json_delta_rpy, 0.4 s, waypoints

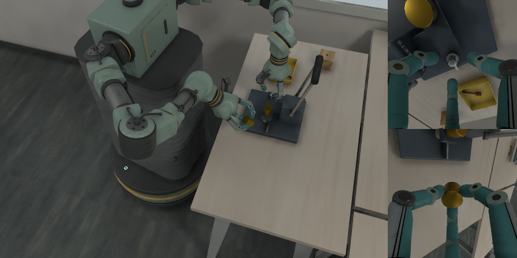R 492 -84 146, 57 32 -75, 82 -30 49, 24, tips 0 -20 146, 17 10 146, -18 10 146. L 513 115 108, 1 0 -100, -98 -22 -1, 47, tips 0 32 146, 27 -16 146, -27 -16 146. Base. Camera 747 -793 1163, -32 48 -82, 87 49 -5

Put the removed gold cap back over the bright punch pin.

{"right": {"position": {"x": 7.4, "y": 68.5, "z": 7.6}, "rotation": {"roll": -11.2, "pitch": 8.3, "yaw": 9.2}, "grip": 0.07, "thumb": {"thumb_x": 0.0, "thumb_y": 21.8, "thumb_z": -11.9}, "index": {"index_x": -29.1, "index_y": -14.9, "index_z": -19.0}, "middle": {"middle_x": 28.9, "middle_y": -15.9, "middle_z": -19.9}}, "left": {"position": {"x": 17.2, "y": 67.3, "z": 42.2}, "rotation": {"roll": -3.7, "pitch": -15.0, "yaw": 0.5}, "grip": 0.35, "thumb": {"thumb_x": 0.0, "thumb_y": 0.8, "thumb_z": 0.0}, "index": {"index_x": 1.3, "index_y": -0.9, "index_z": 0.0}, "middle": {"middle_x": -1.4, "middle_y": -0.7, "middle_z": 0.0}}, "base": {"forward": 0.1, "left": 0.4, "turn_left": 0.0}}
